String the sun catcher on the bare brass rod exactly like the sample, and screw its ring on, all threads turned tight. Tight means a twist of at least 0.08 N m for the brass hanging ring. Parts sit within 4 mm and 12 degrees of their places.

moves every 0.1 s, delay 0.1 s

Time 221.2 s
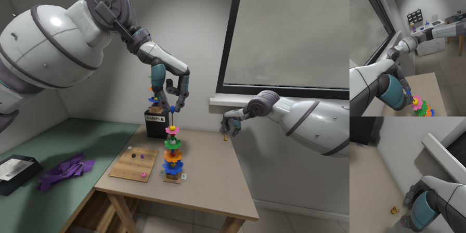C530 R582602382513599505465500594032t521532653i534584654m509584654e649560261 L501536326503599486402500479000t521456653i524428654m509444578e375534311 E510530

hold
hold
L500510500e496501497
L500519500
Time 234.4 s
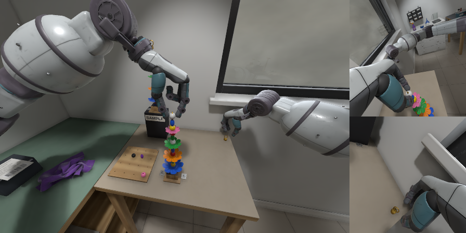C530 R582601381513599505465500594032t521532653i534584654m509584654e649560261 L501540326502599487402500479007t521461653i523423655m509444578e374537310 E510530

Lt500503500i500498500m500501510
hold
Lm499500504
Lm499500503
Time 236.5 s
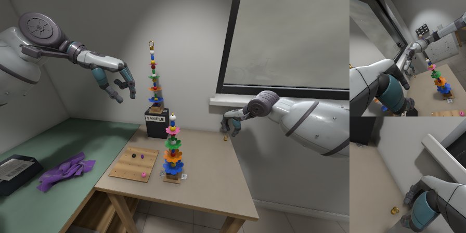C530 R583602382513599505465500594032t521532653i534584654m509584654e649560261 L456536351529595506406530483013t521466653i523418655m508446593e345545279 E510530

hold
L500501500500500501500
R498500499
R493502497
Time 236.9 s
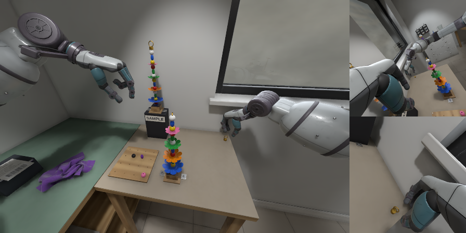C530 R582602382513599505465500594032t521532653i534584654m509584654e649560261 L456536351529596505406529483013t521466653i523418655m508446593e345545279 E510530

R488505496
R488511496
R491515497
R495517499
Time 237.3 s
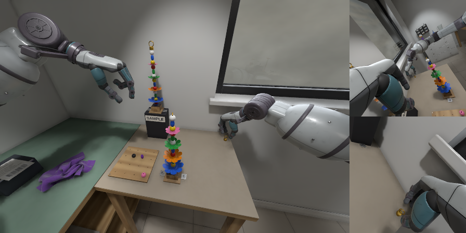C530 R578605380513599505465500594032t521532653i534584654m509584654e648562261 L456536351528596505406529483013t521466653i523418655m508446593e345545279 E510530

R499515500
R500510500
hold
hold
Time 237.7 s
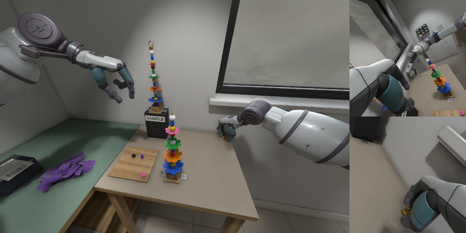C530 R577610380513599505465500594032t521532653i534584654m509584654e648565261 L456536351528596505406529483013t521466653i523418655m508446593e345545279 E510530

Rt500501500i500499500m500499500
Rt500505500i500496500m500495500
Ri500496500
Ri500495500m500495500
Rt500503500i500495500m500495500
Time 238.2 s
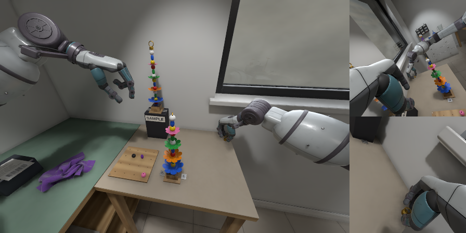C530 R577610380513599505465500594023t522536653i534581654m509580654e648565261 L456536351528596505406529483013t521466653i523418655m508446593e345545279 E510530

Rt500503500i500495500m500495500
Rt500503500i500495500m500495500
Rt500503500i500495500m500495500
Rt500503500i500495500m500495500
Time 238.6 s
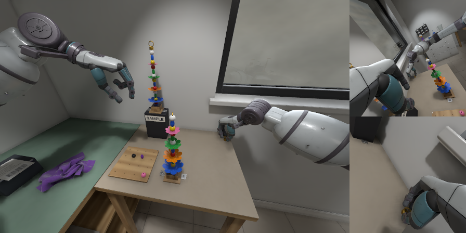C530 R577610380513599505465500594014t522540653i534574655m509573654e648565261 L456536351528596505406529483013t521466653i523418655m508446593e345545279 E510530

Rt500504500i500495500m500495500
Rt499504500i500495500m500495500
Rt499504500i500495500m500495500
Rt500500499i500499500m500500499
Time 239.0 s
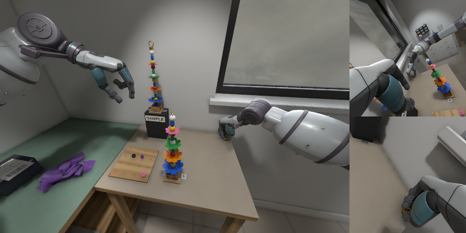C530 R577610380513599505465500594004t521543653i534569655m509567655e648565261 L456536351528596505406529483013t521466653i523418655m508446593e345545279 E510530

Rt501503499i499498499m500500499
Rt501505499m500499499
Rt501506499i499497499m500497499
Rt501506499
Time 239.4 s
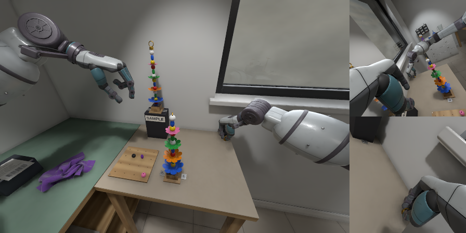C530 R577610380513599505465500594000t522546653i533567655m509566654e648565261 L456536351528596505406529483013t521466653i523418655m508446593e345545279 E510530

Rt501506498i500496498m500497499
Ri499495498m500497499
Rt500502499i500497499m500498499
hold
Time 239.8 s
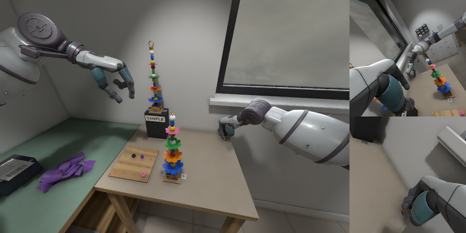C530 R577610380513599505465500594000t522549652i533566654m509565653e648565261 L456536351528596505406529483013t521466653i523418655m508446593e345545279 E510530

R500500500t500503499
R500496500t500503500
R500491499
R498481498500499500500
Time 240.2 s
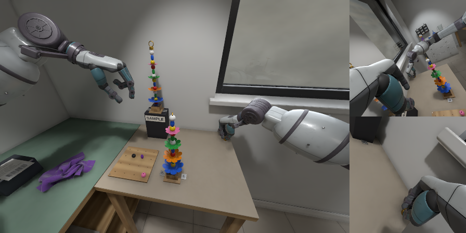C530 R577608380513599505465500594000t522548652i534566654m509565653e648564261 L456536351528596505406529483013t521466653i523418655m508446593e345545278 E510530

R494472495500497500500m500498500
R483464487500493501500e503484501
R473462479500489501500e503483501
R468460476501487501500t501504499i499497500m499497499e501484503
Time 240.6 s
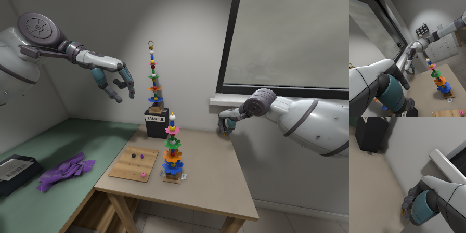C530 R572596376512599506458499591000t522548653i534566654m509564654e649560261 L456536351528596505406529483013t521466653i523418655m508446593e345545278 E510530

R467461476500487501500t501505498i499496499
R468461475500487501500t501506498
R468461475500487501500t501507498m500497498
R467461476500487501500i499496499
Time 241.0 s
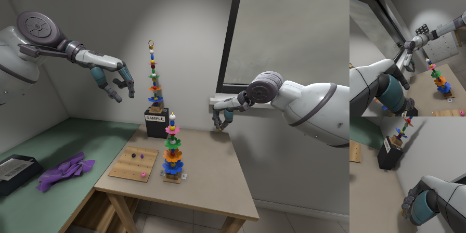C530 R558579365510599509442498581000t522548652i534565654m508563654e649553263 L456536350528596505406529483013t521466653i523418655m508446593e345545279 E510530

R467460476500486501500e493484511
R467460476499486502500e493483511 L500500500
R467460475499487502500e490484514
R467462475500487501500e489484515
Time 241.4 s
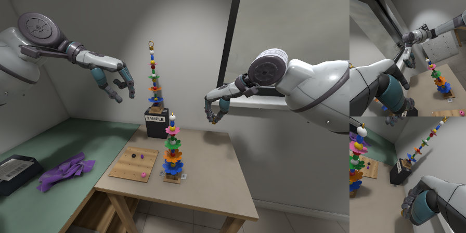C530 R544562355506599511427497568000t522549652i534565655m509563653e646548267 L456536351528596505406529483013t521466653i523418655m508446593e345545279 E510530

R467461476500486501500e488484516
R467460476500486502500e486483517
R467461476500487502500
R467461476500487501500
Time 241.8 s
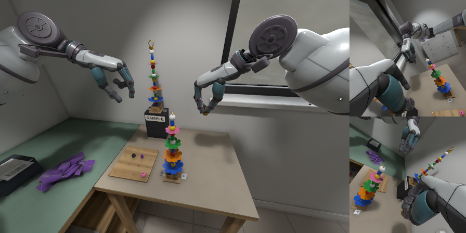C530 R530545345502599513415495552000t522549652i534565655m509563653e642540273 L456536350528596505406529483013t521466653i523418655m508446593e345545279 E510530

R466461475500487501500
R464466474500488501500
R462473472499491501500e479481518
R461483471499495501500e480483516
